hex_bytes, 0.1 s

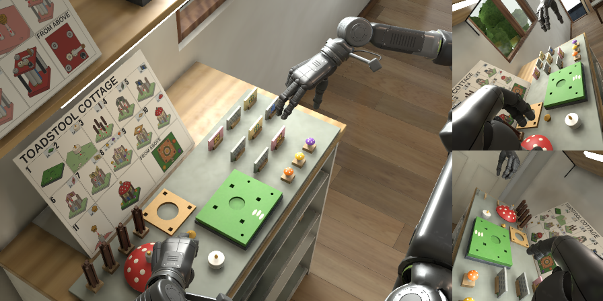R 177 979 975, -25 95 -18, -78 -31 -54, 96, tips 15 -12 123, 24 105 124, 6 106 125, -10 40 66, -21 39 60. L -78 977 544, 3 95 31, -9 31 -95, 36, tips 15 -21 124, 24 -73 125, 6 -72 125, -10 -40 66, -21 -39 60. Base. Camera 2014, 0 76 65, 100 0 0

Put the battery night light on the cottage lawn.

8077F97F980080080000080080080080080080080080080080080080080080080080C7FD7FA8008008009F68008008008008008008008008008008008008008008008887F47D9
